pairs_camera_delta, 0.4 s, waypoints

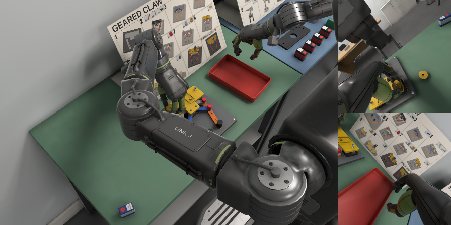R 268 -205 1164, 0 57 82, -86 -41 29, 36, tips 15 21 124, 23 72 126, 7 72 125, -10 40 66, -21 39 60. L 4 -16 1048, 0 58 81, -69 -59 42, 18, tips 16 -28 124, 25 -60 125, 6 -62 124, -10 -43 56, -22 -42 51. Base. Camera 915, 0 -57 -82

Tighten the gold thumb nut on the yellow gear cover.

R: position x=+0 y=+0 z=+0 rotation rx=+0.1 ry=+0.0 rz=+0.0 grip=+1 thumb thumb_x=+0 thumb_y=+0 thumb_z=+0 index index_x=+0 index_y=+0 index_z=+0 middle middle_x=+0 middle_y=+0 middle_z=+0 ring ring_x=+0 ring_y=+0 ring_z=+0 little little_x=+0 little_y=+0 little_z=+0 | L: position x=+3 y=+0 z=+1 rotation rx=+0.0 ry=+0.2 rz=+0.5 grip=+15 thumb thumb_x=-1 thumb_y=+8 thumb_z=+0 index index_x=+0 index_y=-12 index_z=+0 middle middle_x=+0 middle_y=-10 middle_z=+0 ring ring_x=+0 ring_y=+1 ring_z=+2 little little_x=+0 little_y=+1 little_z=+1 | base forward=+0 left=+0 turn_left=+0.0
